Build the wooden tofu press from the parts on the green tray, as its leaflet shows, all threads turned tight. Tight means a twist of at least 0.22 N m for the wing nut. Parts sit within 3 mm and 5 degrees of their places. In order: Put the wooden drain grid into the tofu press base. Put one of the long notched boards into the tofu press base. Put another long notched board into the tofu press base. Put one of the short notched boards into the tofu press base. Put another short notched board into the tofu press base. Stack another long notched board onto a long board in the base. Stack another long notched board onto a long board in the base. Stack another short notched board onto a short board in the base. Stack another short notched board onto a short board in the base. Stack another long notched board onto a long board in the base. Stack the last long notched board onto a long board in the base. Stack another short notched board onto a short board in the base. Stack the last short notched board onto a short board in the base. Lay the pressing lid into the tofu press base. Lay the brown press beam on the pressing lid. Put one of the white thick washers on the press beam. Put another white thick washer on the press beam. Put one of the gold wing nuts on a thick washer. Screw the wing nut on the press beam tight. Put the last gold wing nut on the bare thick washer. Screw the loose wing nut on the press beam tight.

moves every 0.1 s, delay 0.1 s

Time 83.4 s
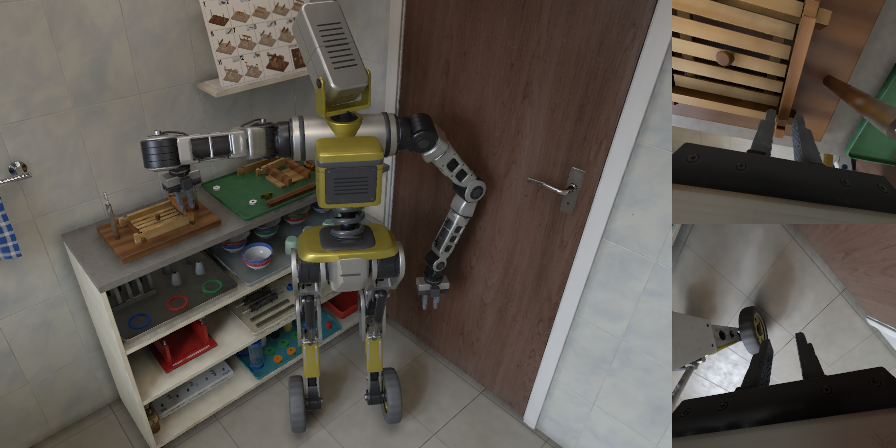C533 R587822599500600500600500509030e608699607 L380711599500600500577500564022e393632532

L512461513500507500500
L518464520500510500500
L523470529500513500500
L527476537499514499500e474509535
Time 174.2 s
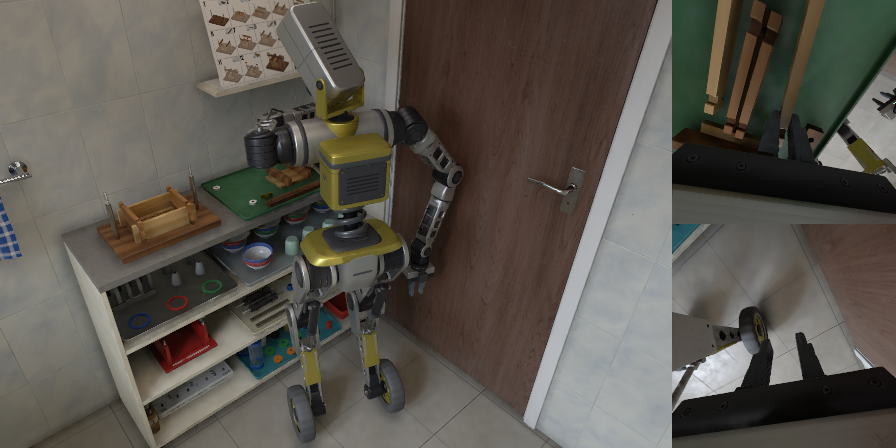C533 R577822619500600500594500534030e596699632 L492718694500600500576500435011e447658637

L466483472
L461484467499501500500
L459487465e447497482
L458490465499501500500e449496478
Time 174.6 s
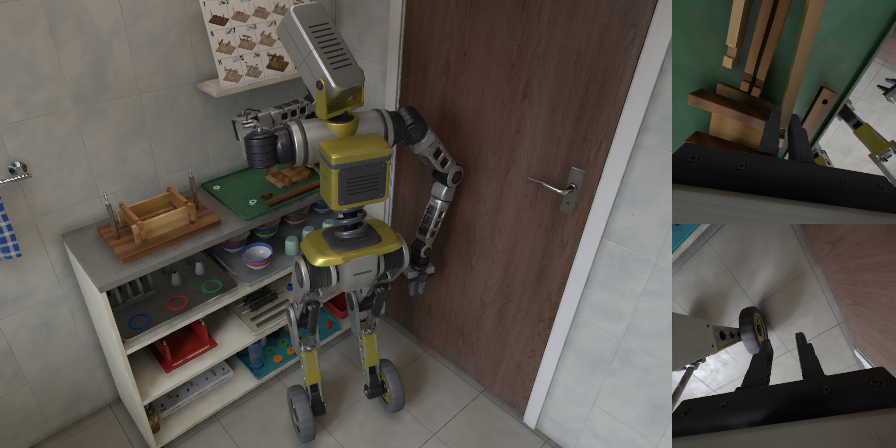C533 R577822619500600500594500534030e596699632 L479710682500600501575501434011e426658633

L458493465499501500500e452497474
L458494464499501500500
L457495464499502500500
L457496464
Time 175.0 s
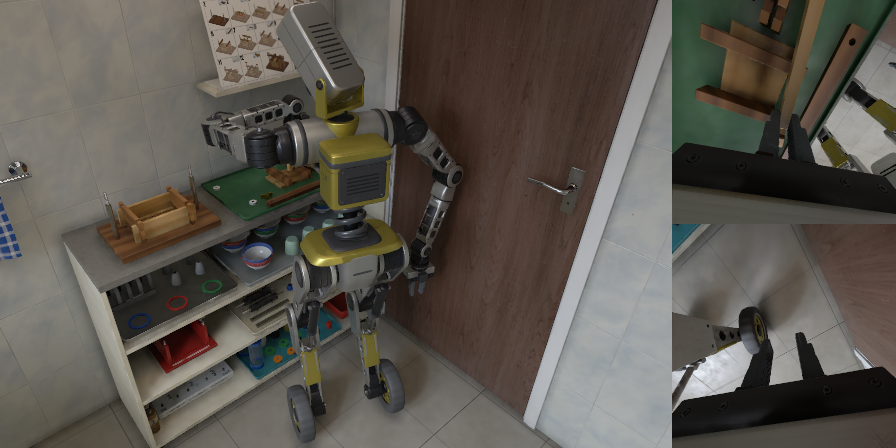C533 R577822619500600500594500534030e596699632 L461706667500600501574501433011e405656622

L457496465499502500500
L458495465
L458495465500502500500
L457494465
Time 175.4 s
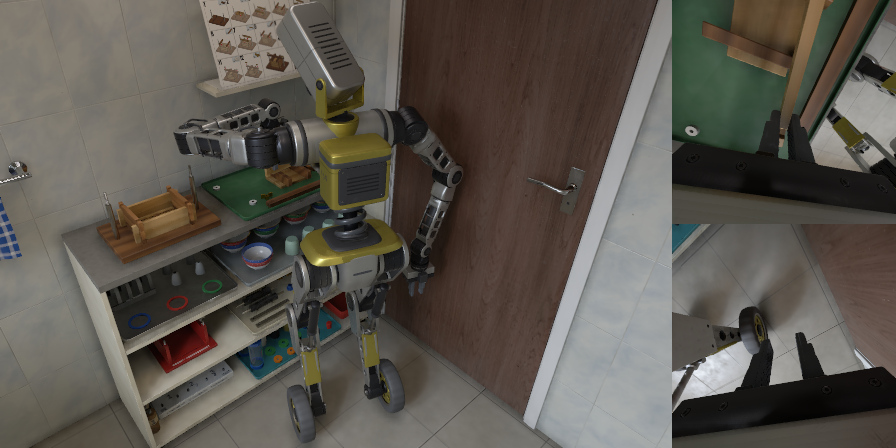C533 R577822619500600500594500534030e596699632 L443704651500600500573500431011e388655604

L457494465499502500500
L458495465
L458494465499502500500
L458494465
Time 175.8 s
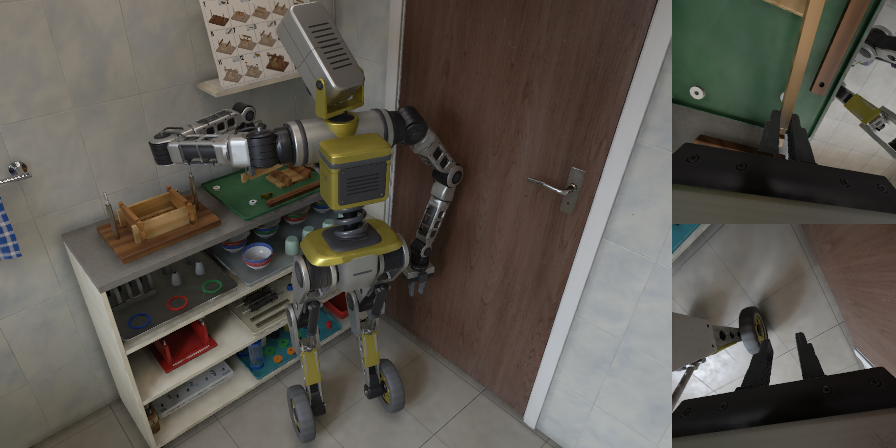C533 R577822619500600500594500534030e596699632 L425702636500600500571500429011e378653581

L458494465500501500500
L458494465500502500500
L458494464
L459495464500501501500
